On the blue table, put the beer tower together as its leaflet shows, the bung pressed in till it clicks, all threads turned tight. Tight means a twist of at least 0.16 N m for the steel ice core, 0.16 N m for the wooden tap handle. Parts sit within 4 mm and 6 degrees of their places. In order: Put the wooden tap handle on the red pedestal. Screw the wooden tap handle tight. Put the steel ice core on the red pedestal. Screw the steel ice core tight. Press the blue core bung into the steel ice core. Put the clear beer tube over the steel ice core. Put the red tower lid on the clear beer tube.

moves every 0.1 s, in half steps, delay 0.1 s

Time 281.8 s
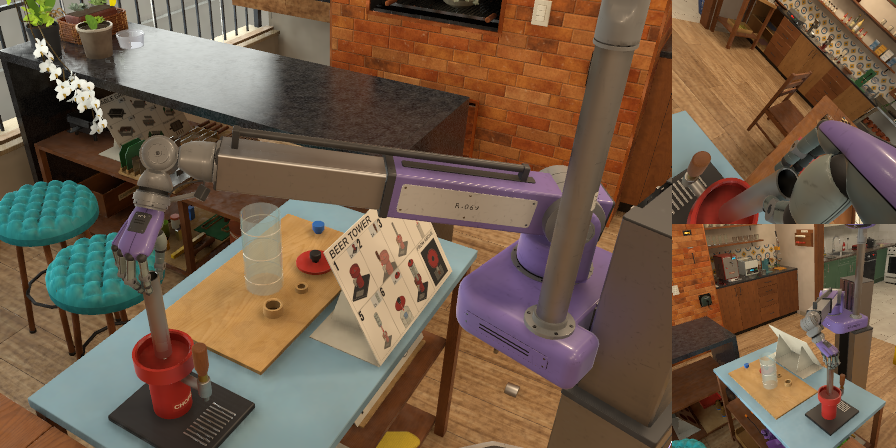C533 R416686493500600500469500405026t516526622i521566623m504567623r487561619l472563608e446639521

R503504501
R503506501
R503496501
hold
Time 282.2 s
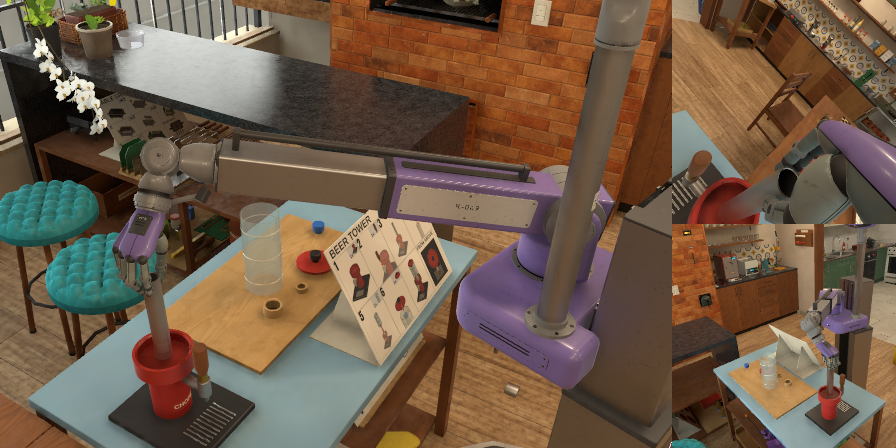C533 R416687493500600500469500405026t516526622i520566623m504567623r487561619l472563608e446640521

R500498500t501520494
hold
hold
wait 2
R503494501
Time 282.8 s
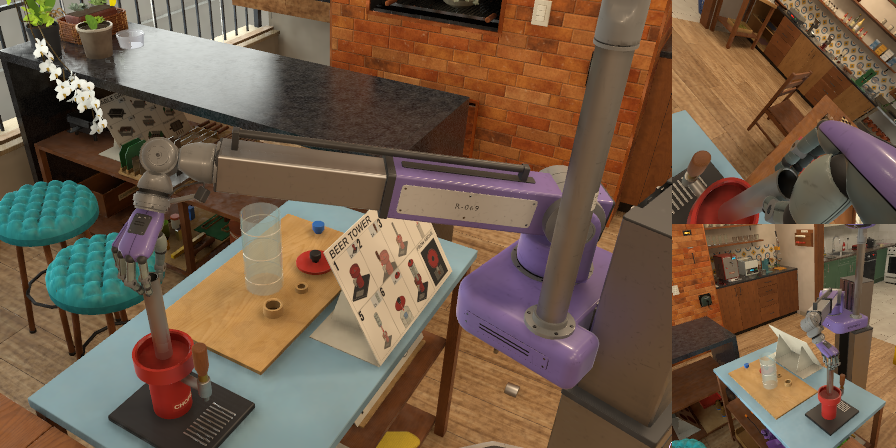C533 R416686493500600500469500405026t516525622i520566623m504567623r487561619l472563608e446640521

R503492501
R501494502t500521493
R499496503
R501500502
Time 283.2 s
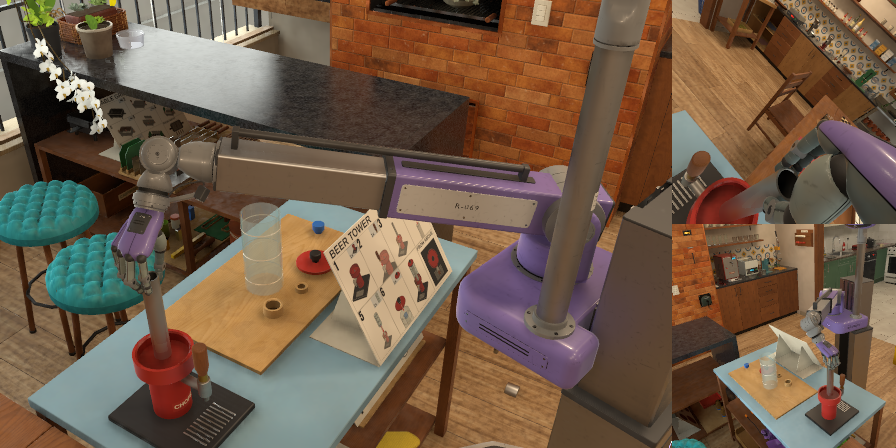C533 R415686493500600500469500405026t515525622i520566623m504567623r487561619l472563608e446639521

R503502501
R503504501
R503506501
R503496501
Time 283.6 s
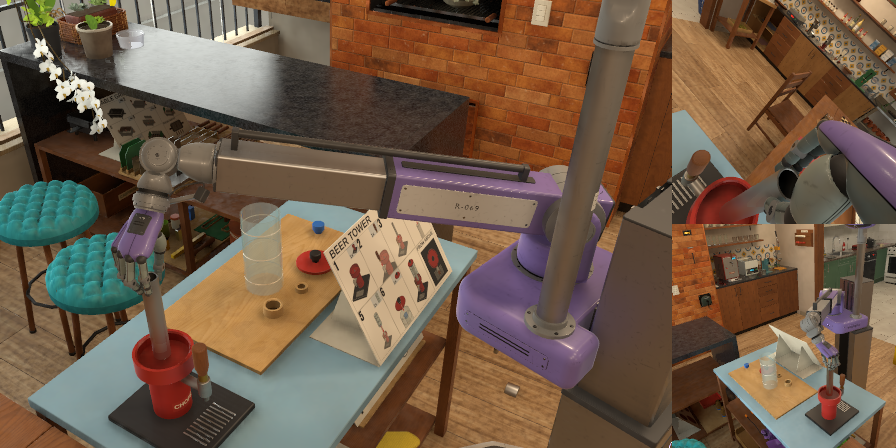C533 R415687493500600500469500405026t514525622i520566623m504567623r487561619l472563608e446640522

hold
hold
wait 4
R501494502
hold
